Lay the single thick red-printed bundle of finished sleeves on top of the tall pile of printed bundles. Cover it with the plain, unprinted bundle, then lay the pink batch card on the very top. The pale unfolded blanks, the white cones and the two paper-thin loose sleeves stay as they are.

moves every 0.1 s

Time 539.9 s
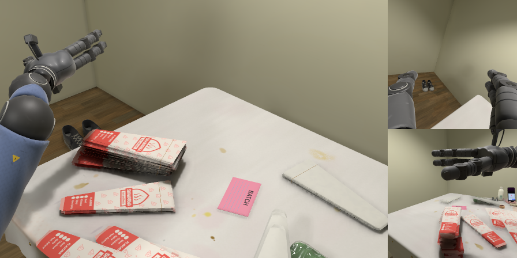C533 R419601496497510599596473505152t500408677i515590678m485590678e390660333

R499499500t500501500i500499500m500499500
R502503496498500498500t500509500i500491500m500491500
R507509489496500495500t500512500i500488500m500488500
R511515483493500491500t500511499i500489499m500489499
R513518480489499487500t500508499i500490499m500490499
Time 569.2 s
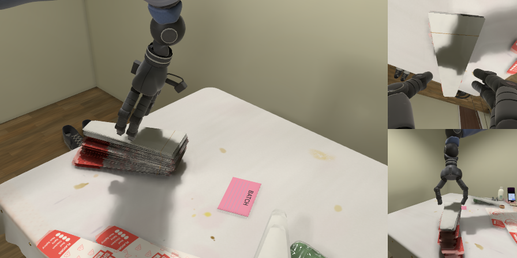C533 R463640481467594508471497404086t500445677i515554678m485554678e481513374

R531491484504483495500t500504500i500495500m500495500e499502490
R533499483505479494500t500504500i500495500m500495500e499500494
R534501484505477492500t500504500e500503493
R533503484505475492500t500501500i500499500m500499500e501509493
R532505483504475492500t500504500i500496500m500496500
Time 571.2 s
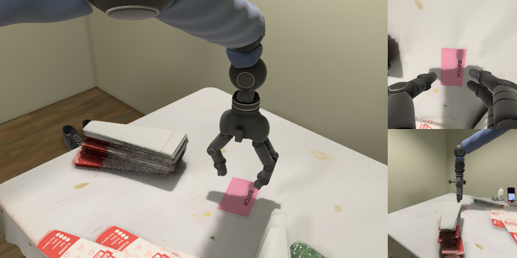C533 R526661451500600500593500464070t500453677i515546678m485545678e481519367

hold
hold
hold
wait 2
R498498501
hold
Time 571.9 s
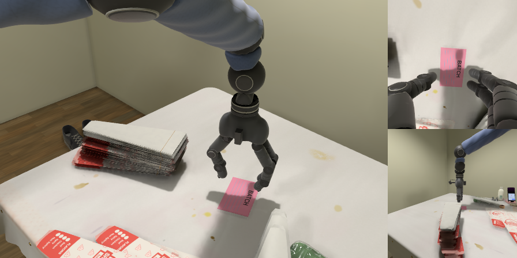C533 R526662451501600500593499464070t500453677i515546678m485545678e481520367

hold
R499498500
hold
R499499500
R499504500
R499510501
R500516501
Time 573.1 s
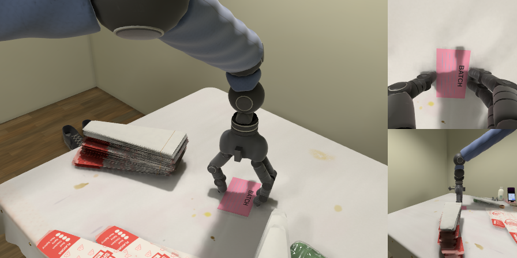C533 R526674451500600500593500464070t500453676i515546678m485545678e482526371

hold
R499503500
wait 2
R499501500t500505500i500495500m500495500
R499499500
R498498500
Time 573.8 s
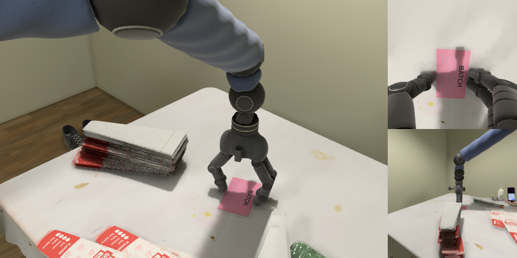C533 R526674451500600500593500464066t500455676i515543678m485543678e482526372

Rt500505500i500495500m500495500
Rt500505500i500495500m500495500
Rt500505500m500495500
R499499500t500505500i500495500m500495500
Rt500505500i500495500m500495500
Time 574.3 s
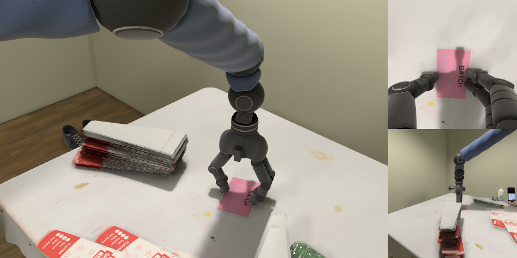C533 R526674451500600500593500464055t500460677i515537678m485537678e482526371

R499499500t500505500m500500501
Rt500505500i500495500m500502500
R499498500t500505500i500495500
R499493500t500502500i500499500m500498500
R499485500500501500500t500505498i500496499m500494499
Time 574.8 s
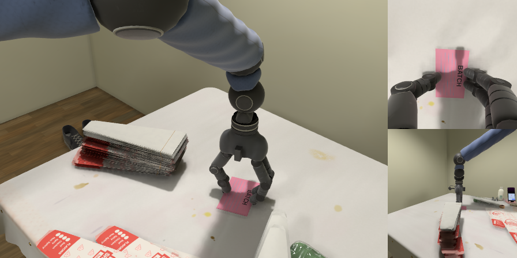C533 R526673451500600500593500464049t500464677i515534679m485536678e482526371

R498472500500504500500t500509498i500493498m500491499
R498461500500507500500t500510497i500492498m500492498e497483491
R498452500500512500500e497482492
R497447501500517500500e496481489
R488447505500522500500
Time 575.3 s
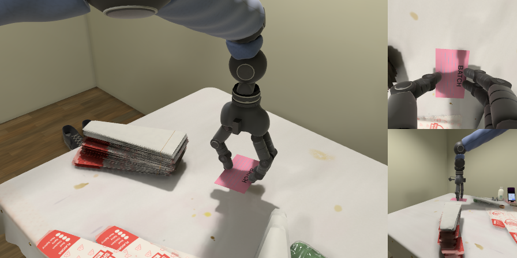C533 R526653451501600500585500448047t500464676i515534678m485534678e480517364

R478452509500524500500
R466463516499525501500
R457476520499526501500
R451486523500526501500e501498509
R449493523500525501500e502500512
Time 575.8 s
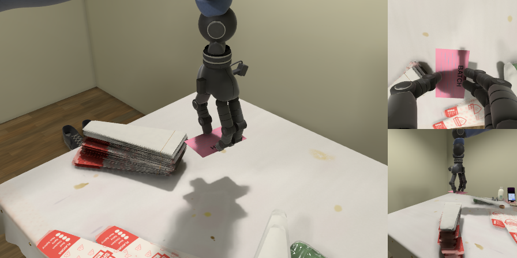C533 R508637459501600500553500415047t500464676i515534678m485534678e479512362

R449497524500525501500e503503514
R449499523500525501500e503504516
R449499523500526501500e503505518
R448499523500526501500e503504520
R448500523500525501500e503504522
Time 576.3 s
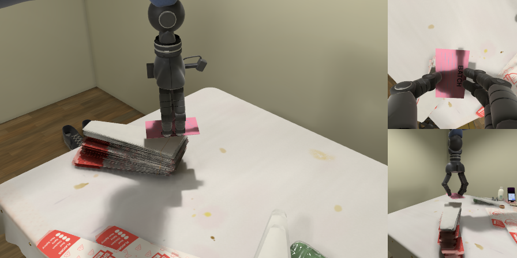C533 R482636471500600499509499400047t500464676i515534678m485534678e480512371

R450501522500525500500e503504522
R456503520501523500500e502506523
R463506517501520501500e502508520
R474509512500515501500e502508516
R483510507500510501500
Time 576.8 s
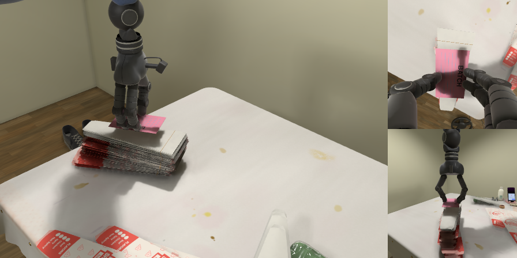C533 R461639481500600499471499404047t500465676i515534678m485534678e481514383

R492506503
hold
hold
R499499500500501500500
R499499500
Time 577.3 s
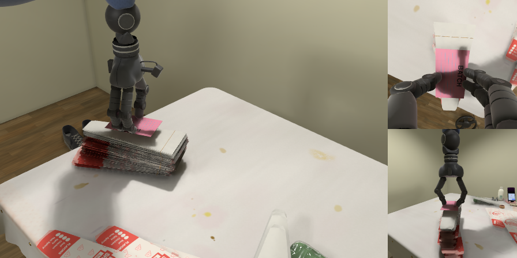C533 R459641482499600499467499405047t500465676i515534678m485534678e481516384

hold
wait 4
R499499499
hold
hold
R498498500
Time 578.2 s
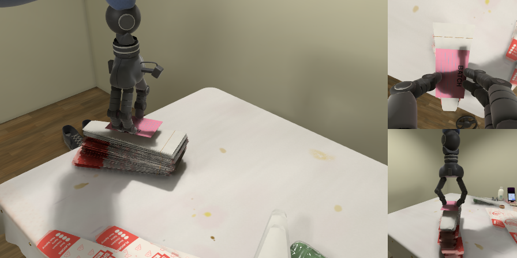C533 R460641481499600499467499406047t500464676i515534678m485534678e481516384

R498501500
R499505500
R499509499
R499511499
R499510500
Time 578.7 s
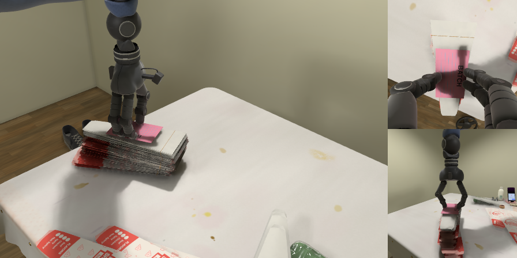C533 R460646481499600499467499406047t500464676i515534678m485534678e482518385

R499508500
R498504500
R498501500
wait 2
Rt500508499i500494499m500494499
R498498500t500503499i500498499m500498499
Rt500497500i500503500m500503500
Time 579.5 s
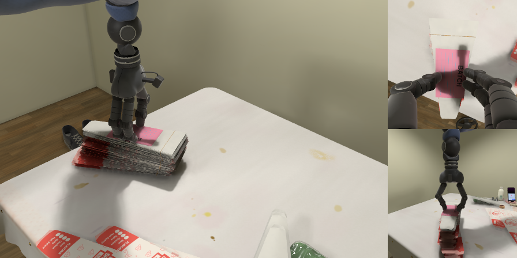C533 R459648481499600499467499406047t500464676i515534678m485534678e482519385

Rt500495500i500505500m500505500
Rt500494500i500506500m500505500
hold
R499497500t500499500i500502500
R499491500501499498500
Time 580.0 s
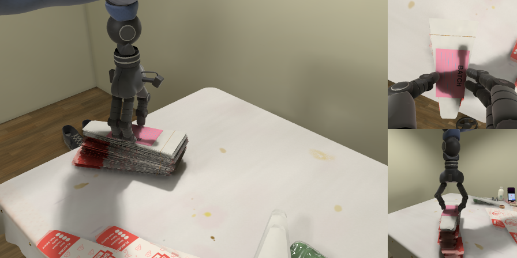C533 R460647481500600499467499406058t500459676i515540678m485539678e482519385

R498483500503499496500t500495500i500505500m500505500
R497472499505500495500t500487500i500513500m500513500e498488483
R495463497506500493500t500479500i500521500m500521500e497483479
R490458493507500491500t500475500i500525500m500526500e496482475
R486458489508500490500t500474500i500527500m500527500e495485472
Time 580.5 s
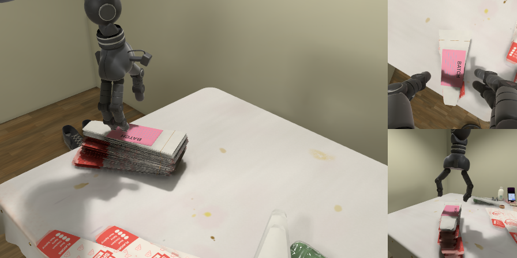C533 R457630479512599510468514406106t500435677i515563678m485563678e481512376

R484463488507500491500t500472500i500525500m500522500e495487475
R485469489506500492500t500480501i500519501m500517501e495488481
R487477492505500494500i500512500m500511501
R490484494503500496500t500495500i500507499m500510499
R494491496t500496499i500504499m500506499
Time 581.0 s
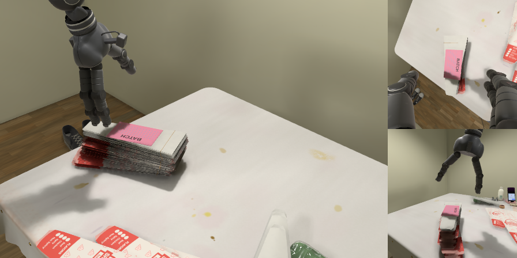C533 R452618475523595520470526408152t500410677i515589678m485588679e478506367

R498496499500500499500t500497499
hold
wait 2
R498499500
R497499500
hold
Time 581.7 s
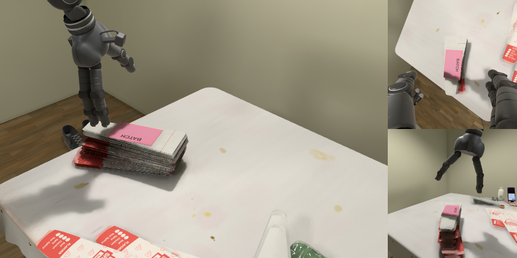C533 R452618475524595520470526408152t500407676i515591678m485591678e478505367

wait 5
R498499501
hold
hold
hold
hold
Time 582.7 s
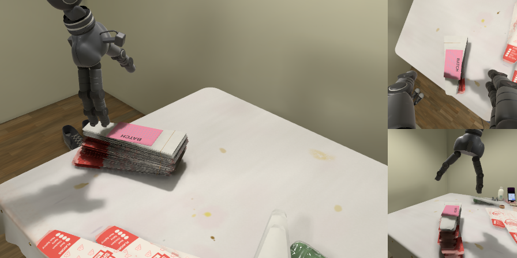C533 R451618475524595520470526408152t500407676i515591678m485591678e478505368

hold
hold
hold
hold
hold
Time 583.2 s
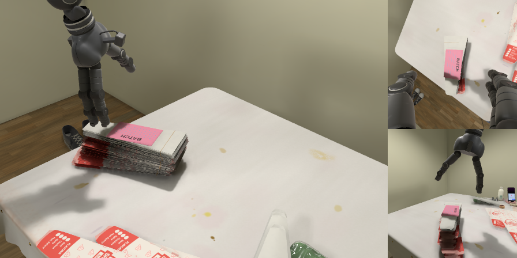C533 R451618475524595520470526408152t500407676i515591678m485591678e478505368

done
